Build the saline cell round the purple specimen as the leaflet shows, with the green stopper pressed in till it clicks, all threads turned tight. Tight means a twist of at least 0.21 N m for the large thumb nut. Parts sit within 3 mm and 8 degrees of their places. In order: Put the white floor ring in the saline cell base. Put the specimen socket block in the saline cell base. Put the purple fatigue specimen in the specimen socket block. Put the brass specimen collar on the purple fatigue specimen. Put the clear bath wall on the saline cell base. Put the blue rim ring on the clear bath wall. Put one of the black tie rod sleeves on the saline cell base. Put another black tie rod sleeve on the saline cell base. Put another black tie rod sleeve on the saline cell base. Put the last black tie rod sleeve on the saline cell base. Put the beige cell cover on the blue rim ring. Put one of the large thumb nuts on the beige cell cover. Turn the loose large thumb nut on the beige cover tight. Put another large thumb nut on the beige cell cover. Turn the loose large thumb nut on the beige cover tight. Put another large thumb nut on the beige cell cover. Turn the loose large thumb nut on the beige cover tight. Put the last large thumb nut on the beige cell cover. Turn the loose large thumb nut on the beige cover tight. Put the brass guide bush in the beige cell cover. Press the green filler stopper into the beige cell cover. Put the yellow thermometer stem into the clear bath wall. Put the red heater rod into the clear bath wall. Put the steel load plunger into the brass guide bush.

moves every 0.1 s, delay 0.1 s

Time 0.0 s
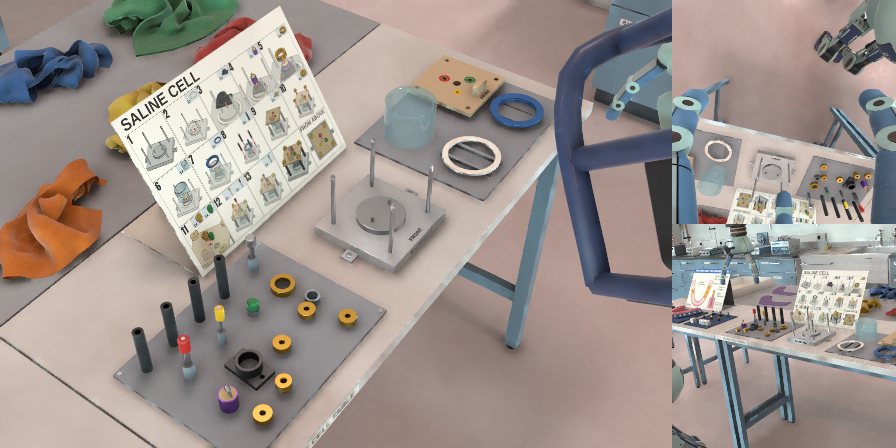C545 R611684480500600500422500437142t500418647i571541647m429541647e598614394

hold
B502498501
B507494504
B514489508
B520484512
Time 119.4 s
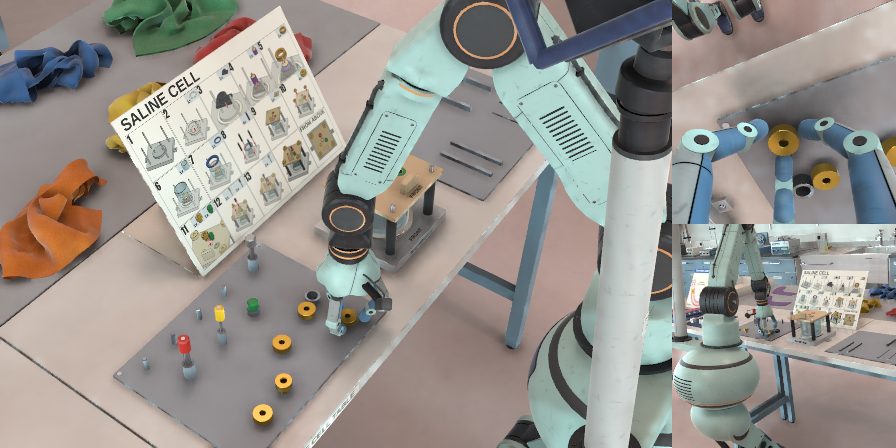C545 R502773474500600501400500494031t500476646i519511647m480512647e541632466

Rt500504500i495497500m504498500
Rt500504500i499500499m502499500
Rt500501500i496498499m503499499
Rt500505497i491495495m508496496
Rt500508496i486492493m513493494
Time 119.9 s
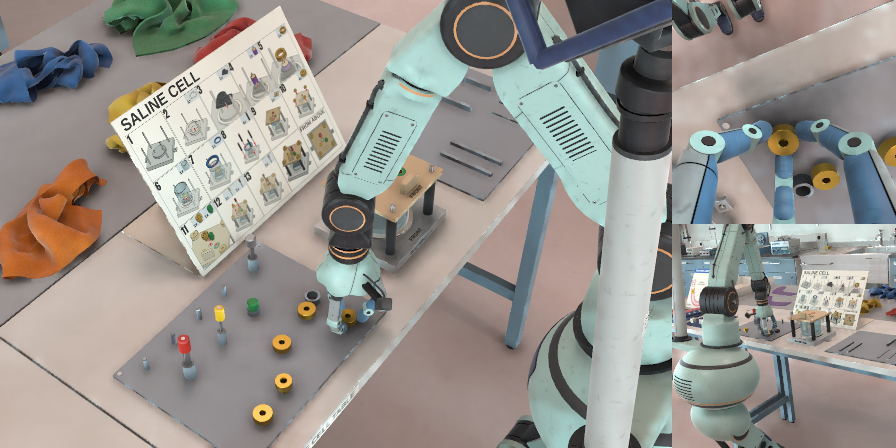C545 R502773474500600501400500494026t500478647i518510647m481511647e541632466

Rt500507497i489493495m510494495
R500498500
R500490500i490494496
R500481501500499500500
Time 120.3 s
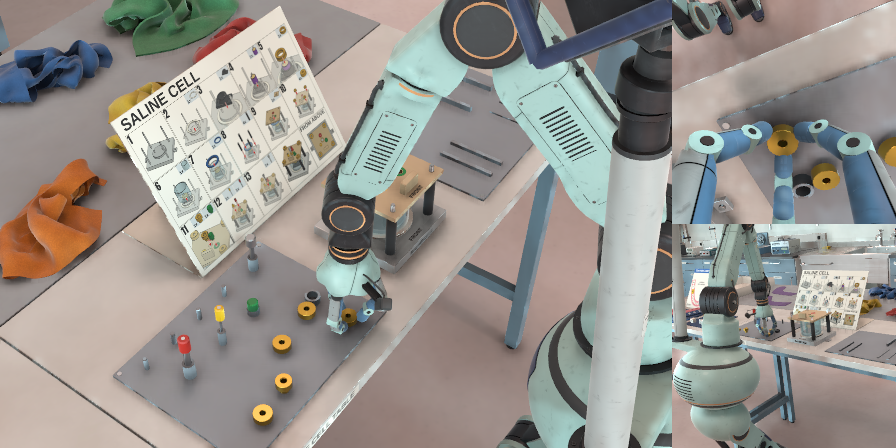C545 R502773474500600501400500494024t500479646i516509647m482510646e542631466

R501472506500497500500m510496496
R502465513500494499500
R504462525500488499500t500508497i488493494m512495495
R506464535500481500500t500510496i487492493m513493494
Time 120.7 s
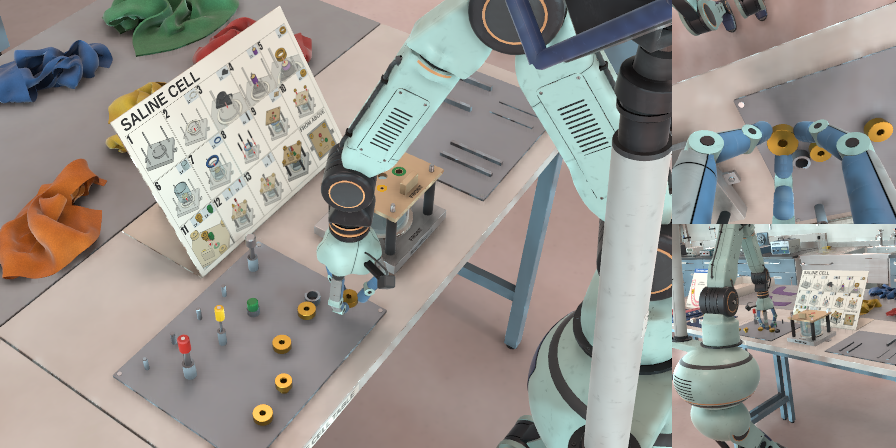C545 R502759478500600500401500487024t500479646i517509647m482510646e553624466

R506468542500474500500i486492492
R507473545500468499500
R506478545500465499500
R506481544501463499500
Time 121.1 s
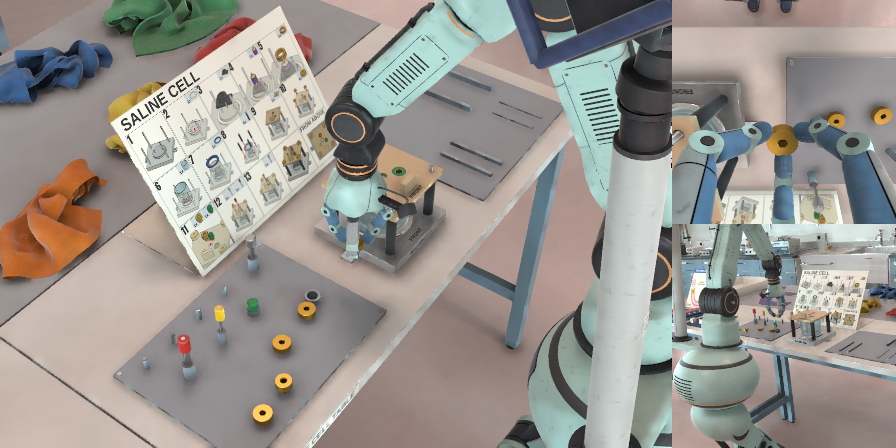C545 R505746496500600499414499448024t500479646i516509646m482509646e561621469

R506484543501463499500
R506486541501464500500
R506488541501463500500
R506489541501463500500
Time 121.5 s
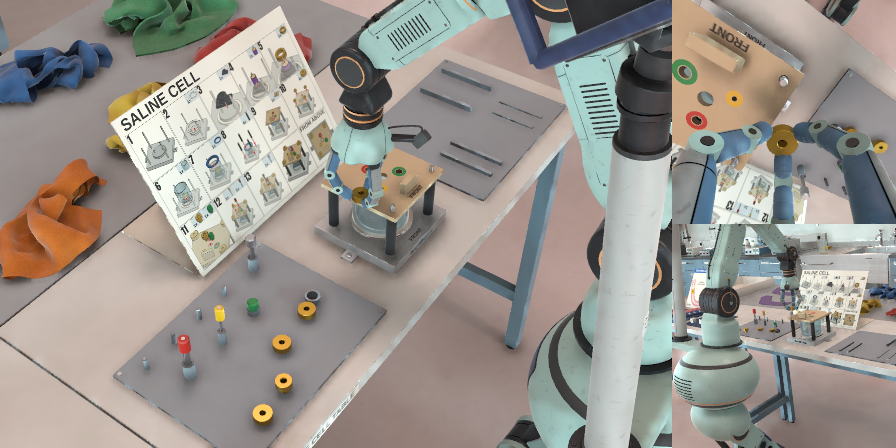C545 R508739515499600499454499411024t500479646i516509646m482509646e563622474

R506489542501463499500
R506490544501463499500
R506493546501465500500
R507496548500467500500
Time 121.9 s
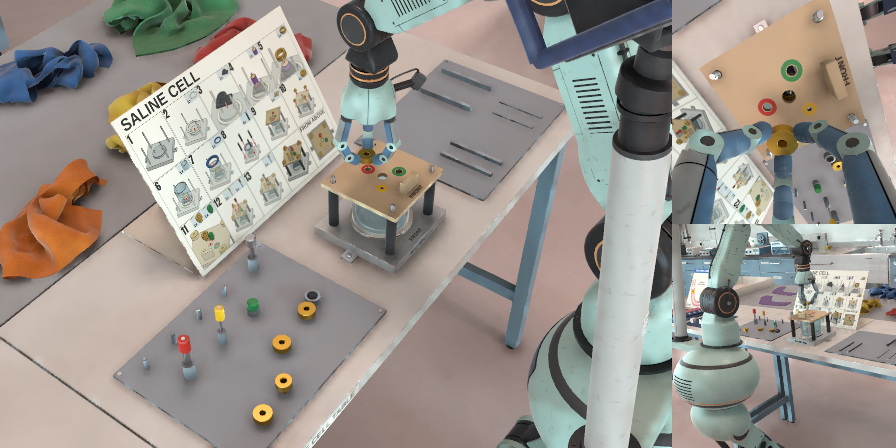C545 R511735533500600500508500400024t500479646i516509646m482509646e562625481

R506502542500474500500
R505510534501482500500
R503515519501491500500
R501515508501496500500
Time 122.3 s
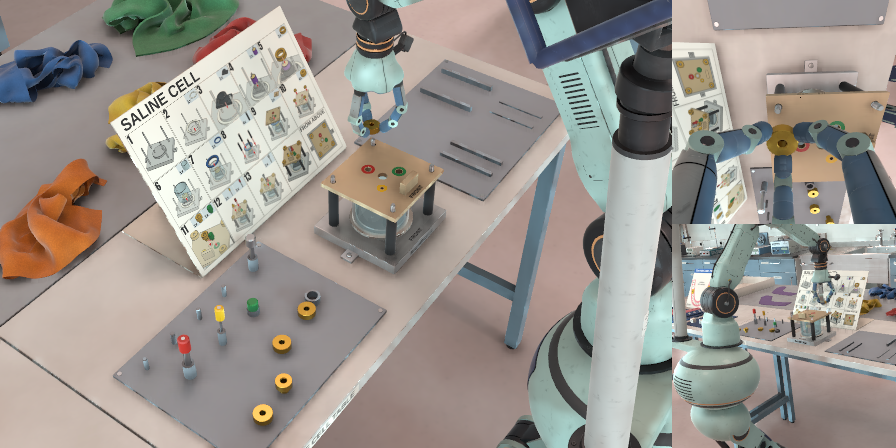C545 R514737550500600499541499409024t500479646i516509646m482509646e559631490

R500509502
R500503500i488492493m514494493
hold
hold
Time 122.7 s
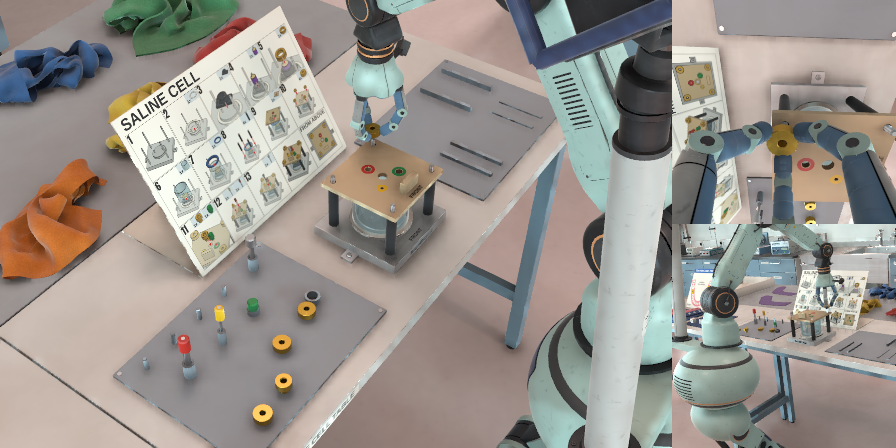C545 R514740551500600500543500410024t500479646i516509646m482510646e559632491

hold
R500502499
R501504499
R501505499
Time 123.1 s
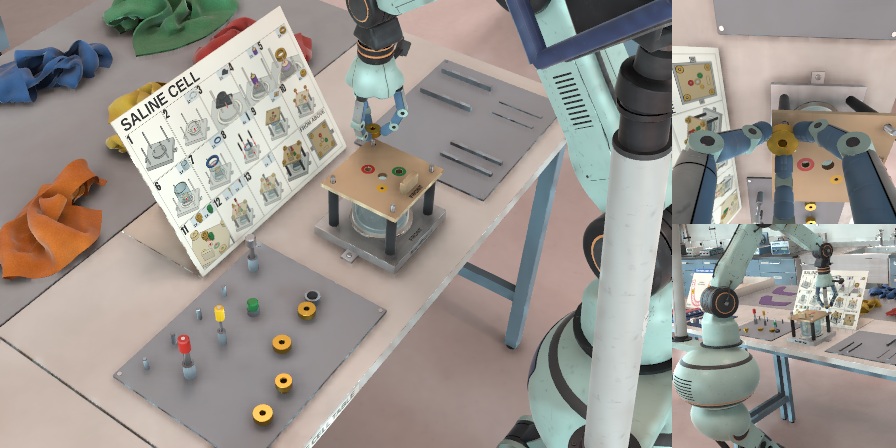C545 R514741551500600500543500410024t500479646i517509646m483510646e559632491

R501504500
R500504500
R500505500
R500505500
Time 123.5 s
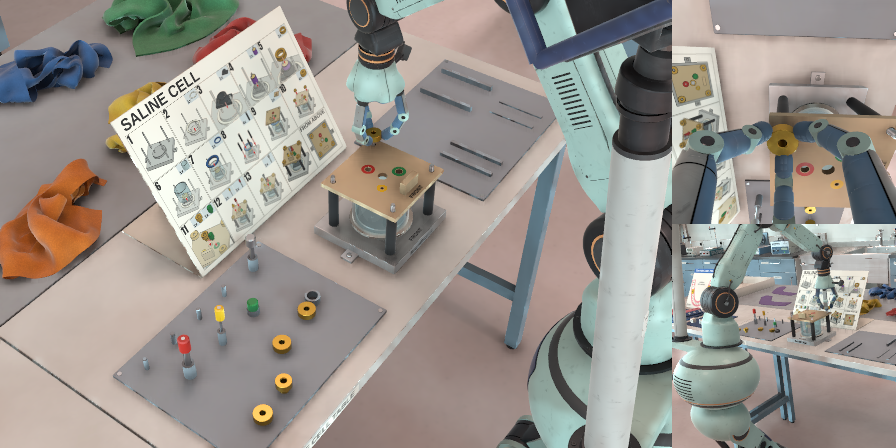C545 R514743551500600500543500410024t500479646i517509646m483510646e558632492

R500504500
hold
hold
R500501500500509500500i487494494m512494495
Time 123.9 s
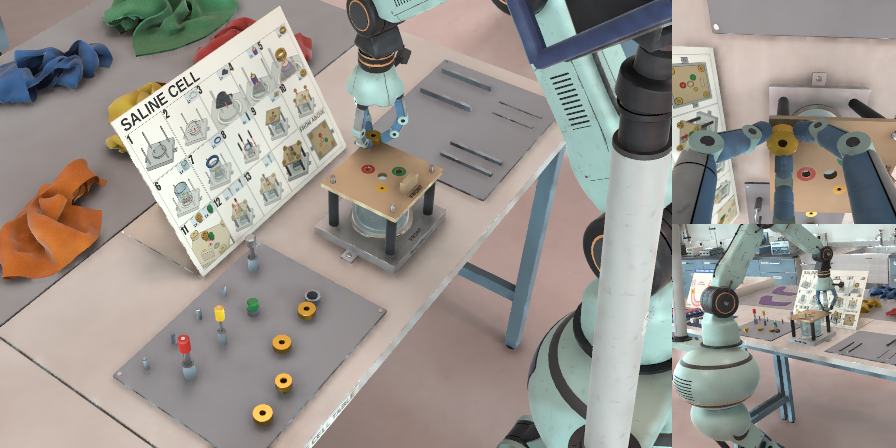C545 R514744551500600500543500410024t500479646i517508646m483510646e558633492

R500501500500520500500
R500501500500536500500t500509496m510494495
R500501500500551500500i488495495
R500501500500558500500m510494495
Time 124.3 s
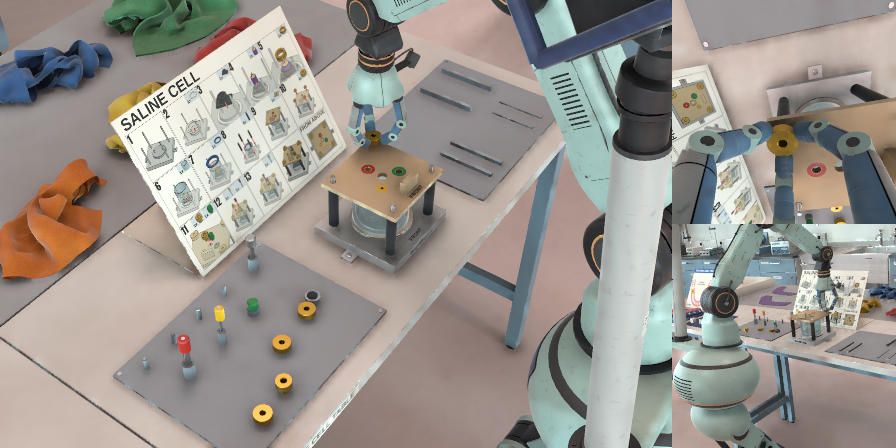C545 R514744551500600500504500400024t500479646i517509646m482510646e558633492

R499501500500559500500i489494495
R499501500500560500500
R500501500500560500500
R500501500500560500500
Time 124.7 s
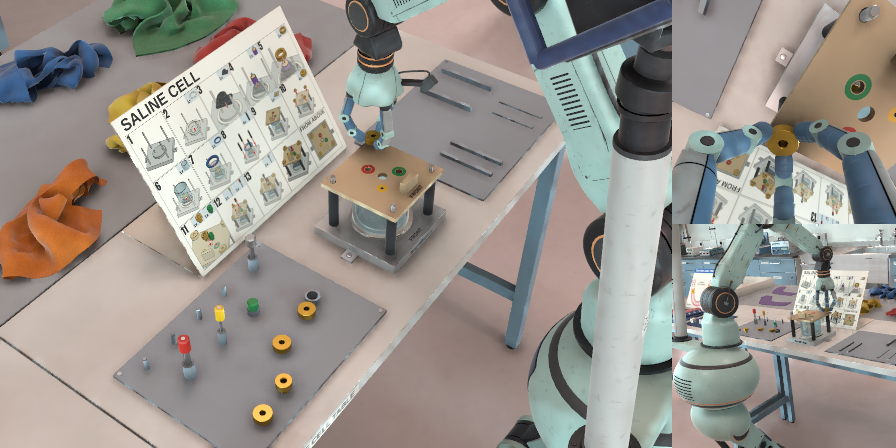C545 R514744551500600500426500433024t500479646i517509646m482510646e558633492

R500501500500560501500
R500501500500559501500
R500501500500559500500
R500501500500560500500
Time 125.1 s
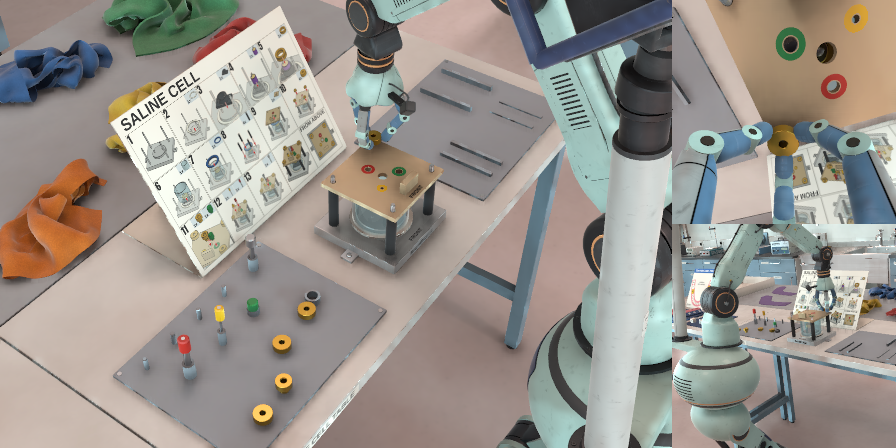C545 R514745551500600500401500515024t500480646i517509647m482510646e558633492

R500501500500560500500
R501500500500560500500
R501501500500559501500
R501501500500559501500
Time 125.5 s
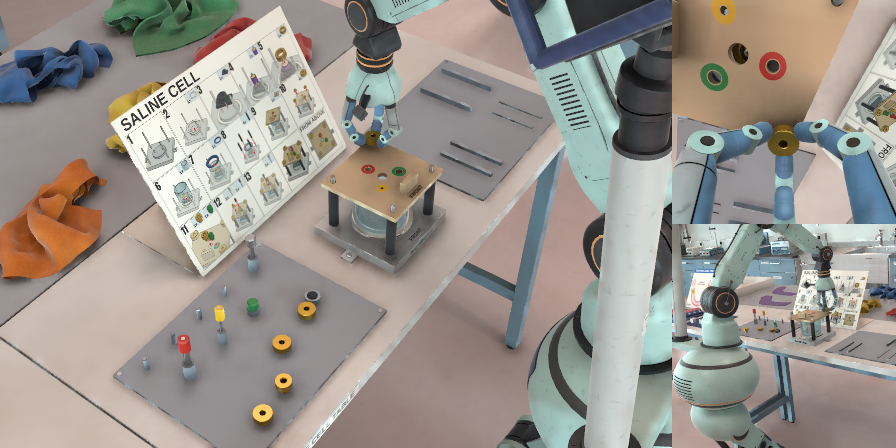C545 R514745551500600500450500587024t500480646i517510647m482511646e558633492

R501500500500559500500
R500501500500558500500
R500501499500558500500
R500500499500559501500
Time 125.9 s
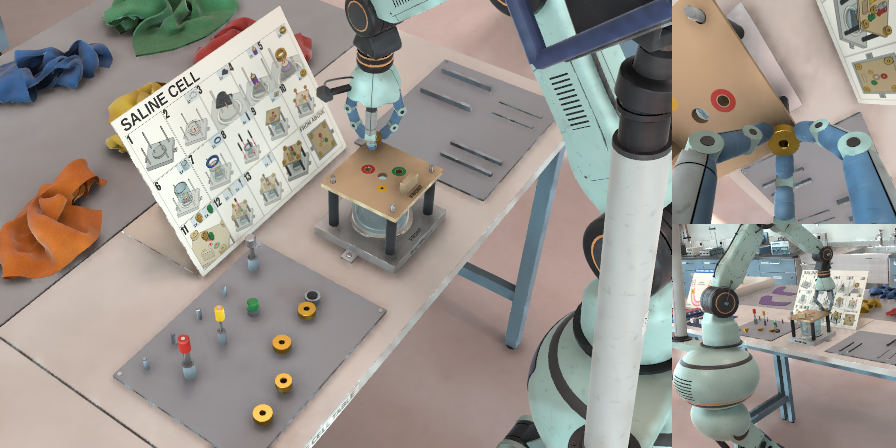C545 R514745551500600500535500594024t500480646i517509647m483511646e558633492

R500501499500559501500
R500501499500559500500t500507497i488495494m509492495
R500501499500559500500
R500501499500559500500
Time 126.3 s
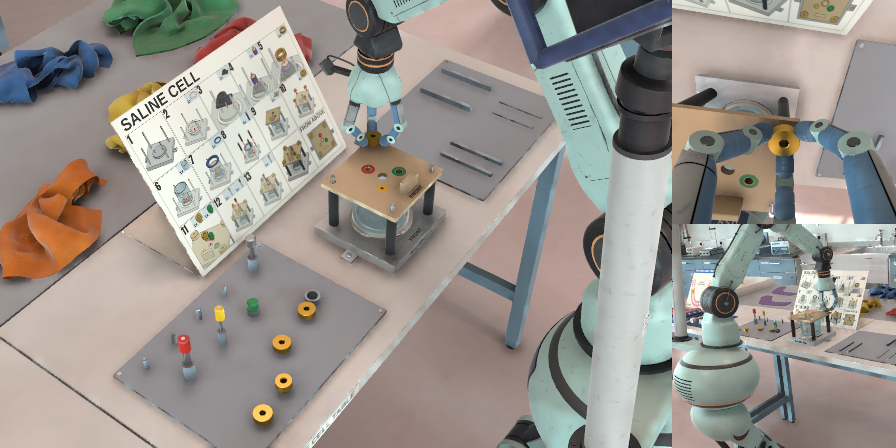C545 R514745551500600500595500532024t500480646i517510647m483511646e558633492

R500500499500559500500
R500500499500559500500
R500500499500555501500
R500500499500534501500
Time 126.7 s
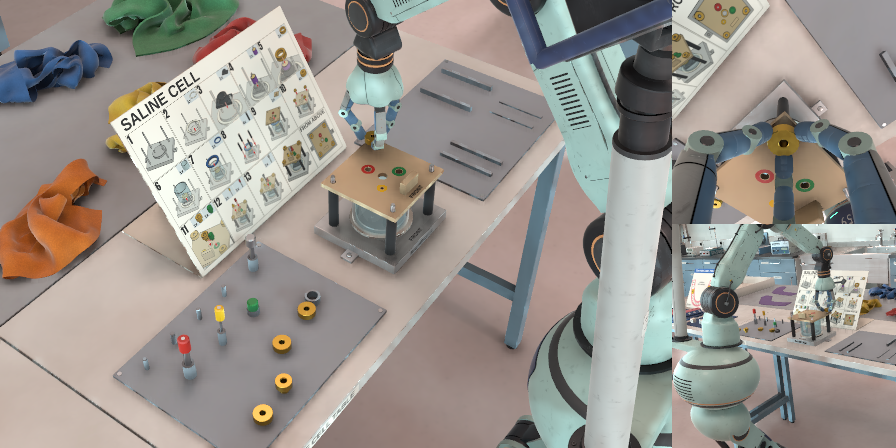C545 R514745551500600500585500448024t500479646i517510646m482510646e558633492

R499500500500513500500i488495495m509494496
hold
hold
R499500499500498500500t500506498i491496496m507495497
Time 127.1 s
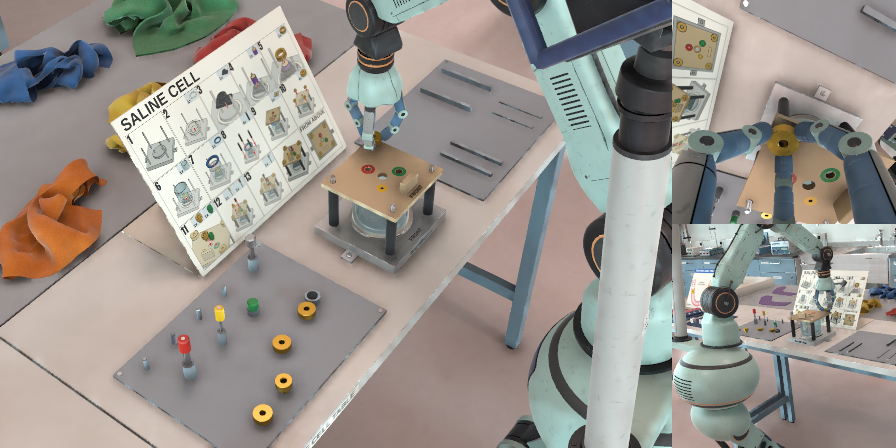C545 R514745551500600500572500431024t500479646i517510646m482510646e558633493

R499500499500495500500t500502499i497498499m502498499
R500500500500487500500t500499500i501500500m499501500
R500500500500478500500t500497500i503501500m497502500
R499500500500463500500t500496500i503501500
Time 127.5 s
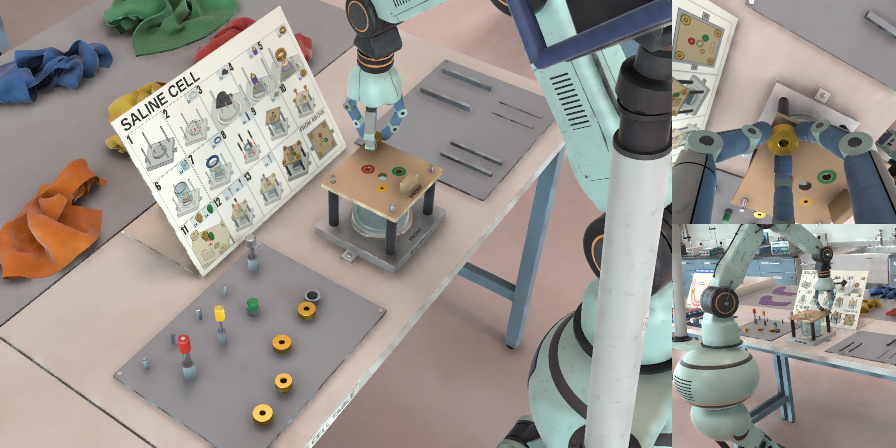C545 R514745551500600500581500442027t500478646i518511647m481510646e558633492

R499500500500448500500m498502500
R500500500500443500500t500499500
R501500500500441500500i502501500m499501500
R500500500500442500500m499501500
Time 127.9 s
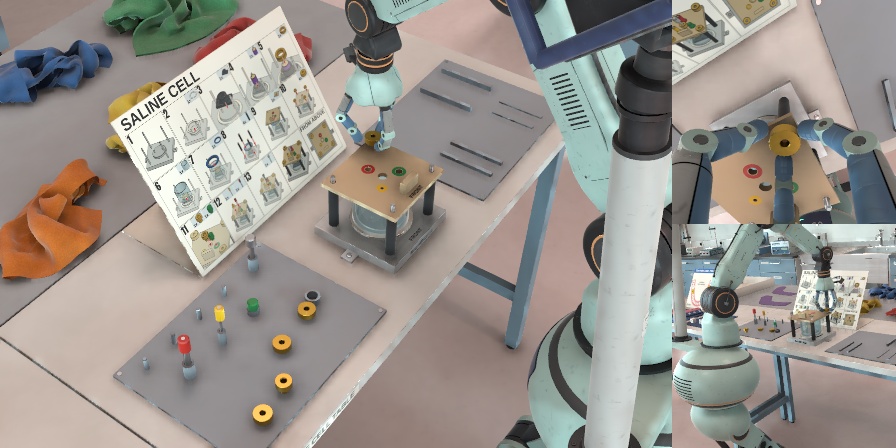C545 R514745551500600500599500514033t500475646i520512647m479512646e558633492

R500500500500441500500t500499501i502501500
R500500500500442499500m499501501
R500500500500441499500i501501500
R500500500499441500500
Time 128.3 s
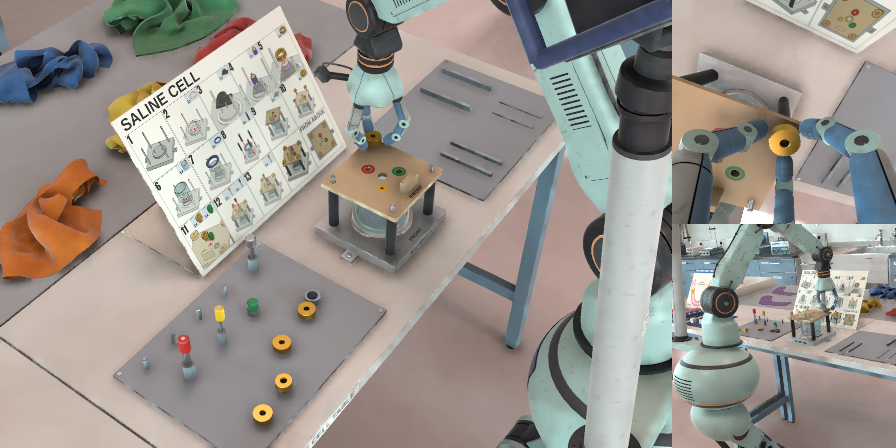C545 R514745551500600500543499590036t500474647i522513647m478513647e558633492

R500500500499441500500
R500500500500441500500
R500500500500442500500
R500500500500441500500
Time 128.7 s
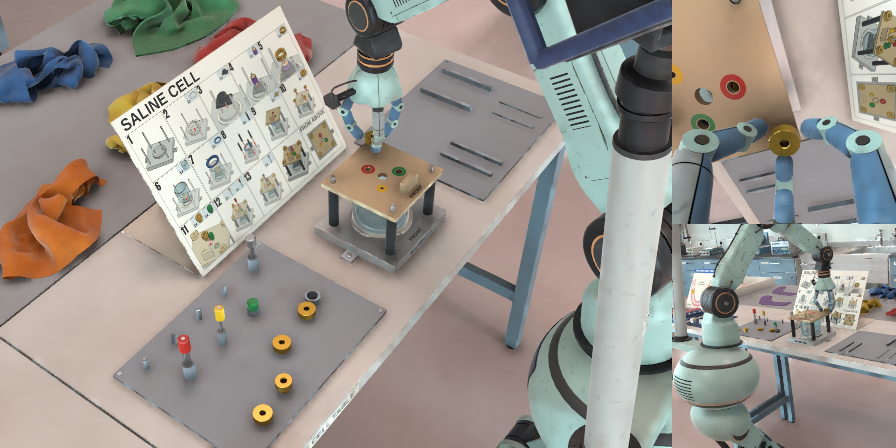C545 R514745551500600500467500595036t500474647i523513647m477513647e558633492

R500500500500442500500
R500500500500442500500
R500500500500442499500
R500500500500441499500
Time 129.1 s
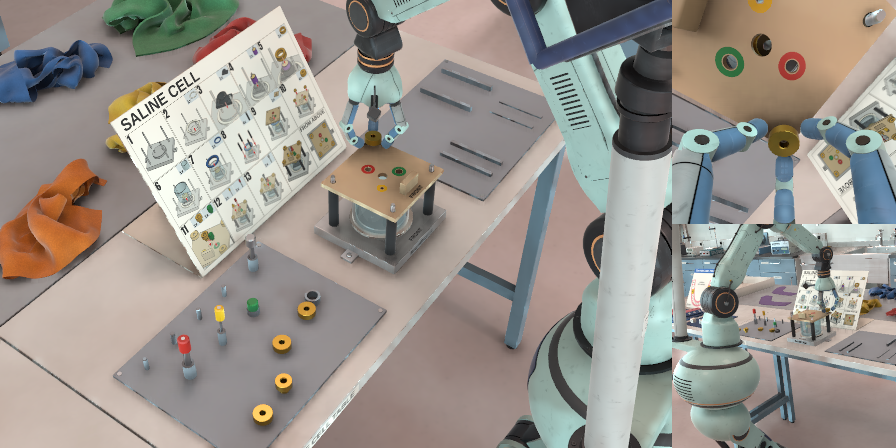C545 R514745551500600500407500536036t500474647i523513647m477513647e558633492

R500500500500440500500
R500500500500441500500
R500500500500441500500
R500500500500441500500
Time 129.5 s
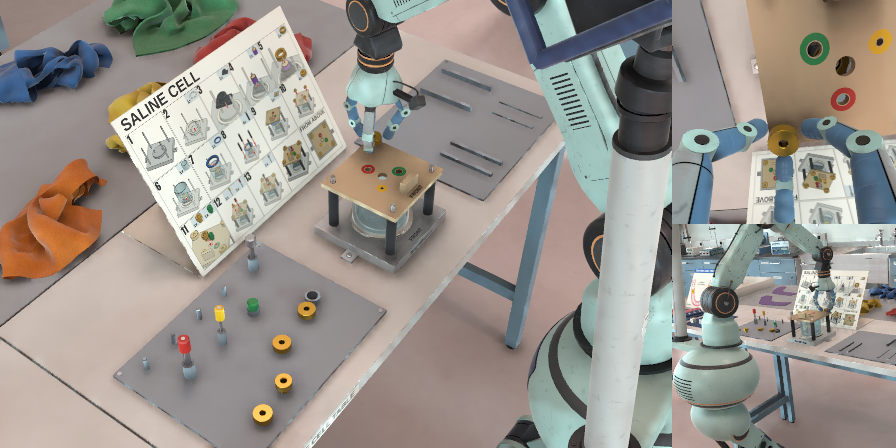C545 R514745551500600500413500450036t500474647i523513647m477513647e558633493

R500500500500442500500
R500500500500441500500
R500500500500440500500
R500501500500441500500
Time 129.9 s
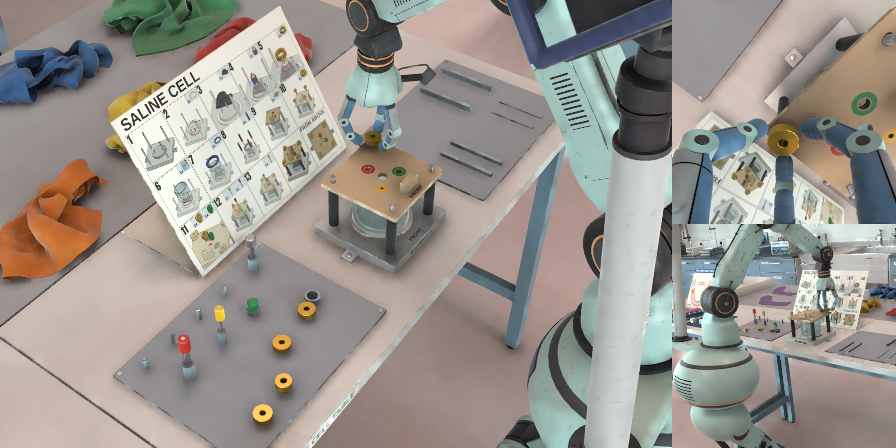C545 R514745551500600500483500401036t500474647i523513647m477513647e558633493

R500501500501445500500
R500500500501466500500
hold
R500500500
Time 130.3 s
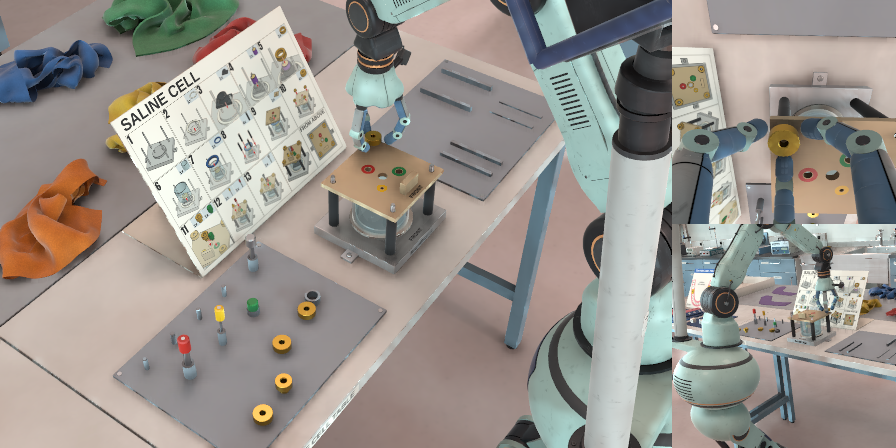C545 R514745551500600500546500411036t500474647i523513647m477513647e558633492

hold
Rt500505500i495497500m505497500
R500500500500502500500
R500500500500505500500t500506500m505497500
R500500500500509500500t500506500i495497500m505497500
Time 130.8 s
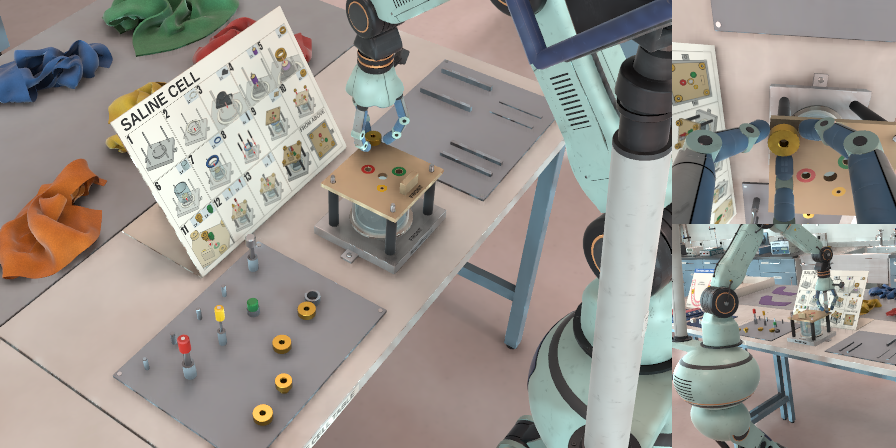C545 R514745551500600500543500410028t500478647i519511647m481511647e558633492

R500500500500516500500t500500499i499499500m505497500
R500500500500534500500t500504498i495497498m504497498
R500501500500551500500t500507496i491495495m508494495
R500501500500557500500t500511496i487494494m511492493
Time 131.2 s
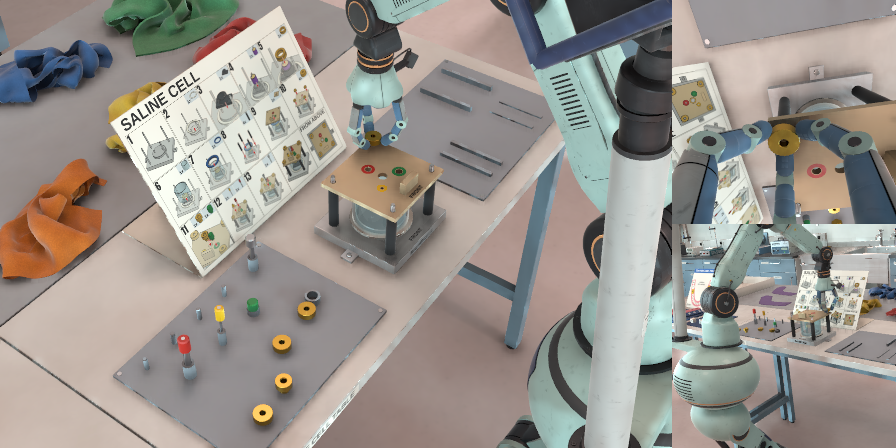C545 R514745551500600500506500400026t500478647i519510647m483511648e558633492

R500500500500558500500t500510496i488495494
R501500500500560500500m510492494
R501500500500560500500
R500500500500559501500i489495495
